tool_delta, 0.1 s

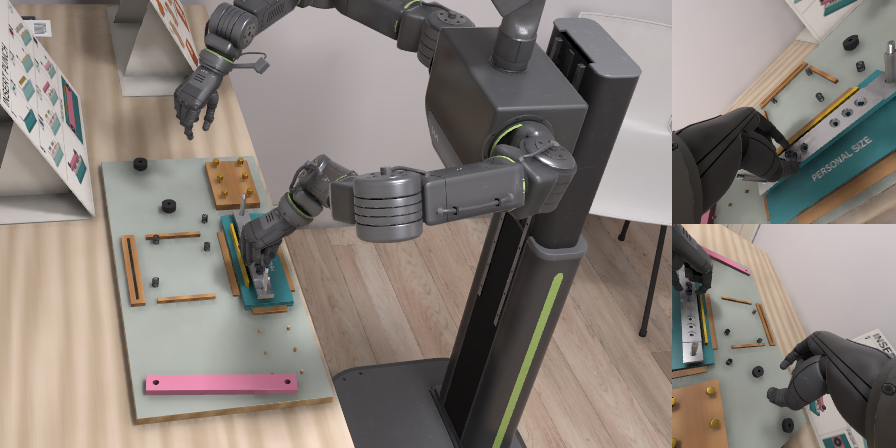R -116 1035 1530, 0 100 0, -58 0 -82, 18, tips 13 18 104, 13 61 105, 5 37 62, -8 34 56, -18 33 50. L 18 1145 1313, 0 100 0, 97 0 26, 11, tips 12 -23 105, 12 -56 105, 5 -37 62, -8 -34 55, -18 -33 49. Base. Camera 1208, 8 62 78, 99 -14 0

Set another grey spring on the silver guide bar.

R500500500t500500500i500500500m500500500r500500500l500500500 L500493475500500503501t500500500i500500500m500500500r500500500l501500501
